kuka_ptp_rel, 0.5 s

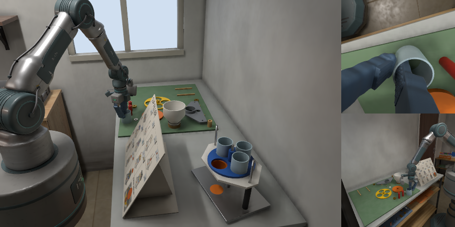R joints -59 49 100 0 31 91, 320 479 55, 0 0 -100, 53 85 0, 6. Torso joints 243. Base. Camera 406 -735 733, 12 86 -49, 99 -15 -1

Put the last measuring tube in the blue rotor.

PTP_REL {A1 1.36, A2 -8.37, A3 1.00, A4 0.10, A5 7.33, A6 -1.48}
GRIP(3.1)
